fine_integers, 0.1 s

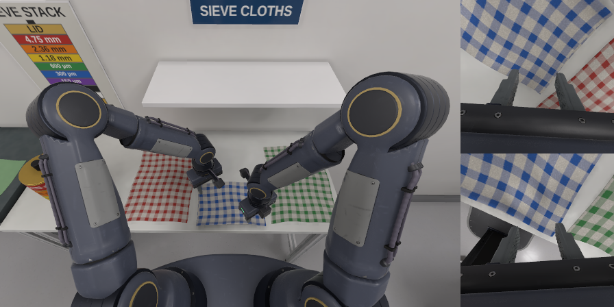R 315 -84 66, 0 0 -100, 54 -84 0, 49. L 421 86 65, 0 0 -100, -54 84 0, 50. Base. Head 0 52. Camera 48 0 748, 61 0 -79, 0 -100 0
31501,-8422,6563,30106,8831,-38,4934,42096,8587,6548,-8861,30139,33,5042,0,0,0,9,9088

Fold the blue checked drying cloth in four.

31390,-7123,6110,30738,6588,109,4934,43495,7398,6078,-6470,30751,35,5042,-9,-24,-1,-1,9086
